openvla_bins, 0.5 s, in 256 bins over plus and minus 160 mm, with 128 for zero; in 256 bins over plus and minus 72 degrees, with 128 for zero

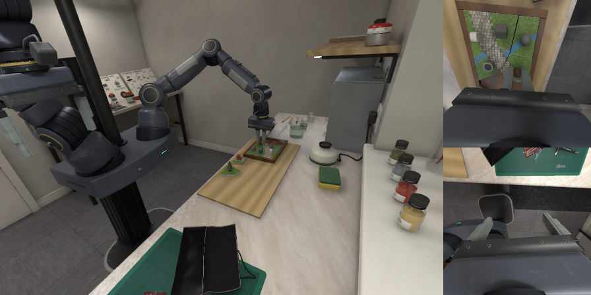R -316 -23 393, 9 88 47, -42 46 -79, 110. L 186 -27 940, 8 88 47, -84 -19 51, 15. Base. Camera 1253, -9 -88 -47

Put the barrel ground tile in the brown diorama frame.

128 128 128 128 128 128 255 128 126 127 128 128 128 61 128 128 128
